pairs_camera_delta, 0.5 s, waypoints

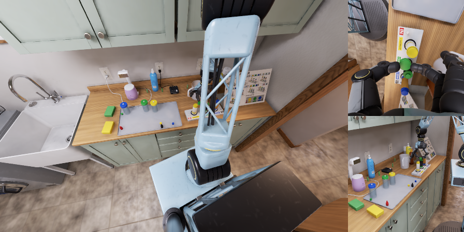R 196 -102 883, 0 58 81, -31 -78 55, 23, tips 0 -26 158, 30 95 176, 0 20 160, -30 95 175. Camera 1733, 0 -58 -81

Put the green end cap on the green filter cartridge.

position x=+71 y=-19 z=+39 rotation rx=-0.2 ry=+2.8 rz=+3.0 grip=-15 thumb thumb_x=+0 thumb_y=+7 thumb_z=-3 index index_x=+0 index_y=+0 index_z=+0 middle middle_x=+0 middle_y=-10 middle_z=-5 ring ring_x=+0 ring_y=+0 ring_z=+0
